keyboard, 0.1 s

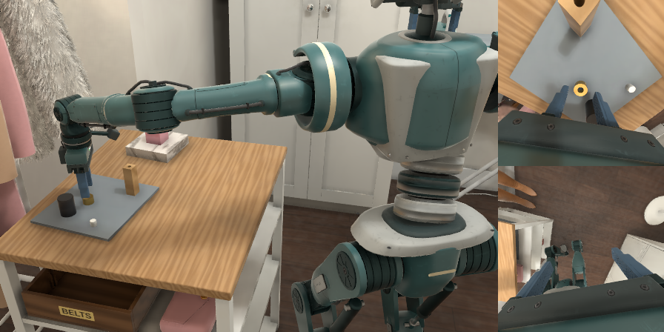R 498 347 1346, 0 100 0, 97 0 24, 110. L -409 646 1043, 0 100 0, 17 0 -99, 46. Base. Camera 700, 0 49 87, 100 0 0

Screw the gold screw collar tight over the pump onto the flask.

L> f8 s1
